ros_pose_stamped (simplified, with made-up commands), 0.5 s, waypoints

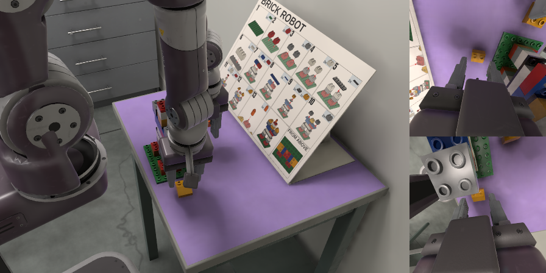R 292 -148 54, 6 20 -98, 95 -32 -1, 46. L 405 -64 56, 0 1 -100, -97 23 0, 45. Base. Camera 2 -605 649, 45 60 -67, 81 -59 2
right_pose: {position: {x: 0.2920, y: -0.1483, z: 0.0538}, orientation: {x: -0.807, y: -0.582, z: -0.082, w: 0.063}}
right_gripper: {position: 0.0460}
left_pose: {position: {x: 0.4048, y: -0.0643, z: 0.0557}, orientation: {x: -0.622, y: 0.783, z: 0.003, w: 0.001}}
left_gripper: {position: 0.0453}
base: {forward: 0.0000, left: 0.0000, turn_left: 0.000}

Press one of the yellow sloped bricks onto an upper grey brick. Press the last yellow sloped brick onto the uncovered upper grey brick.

right_pose: {position: {x: 0.2930, y: -0.1466, z: 0.0370}, orientation: {x: -0.807, y: -0.582, z: -0.082, w: 0.063}}
left_pose: {position: {x: 0.4049, y: -0.0637, z: 0.0355}, orientation: {x: -0.625, y: 0.780, z: 0.000, w: 0.004}}
base: {forward: -0.0001, left: 0.0000, turn_left: 0.000}
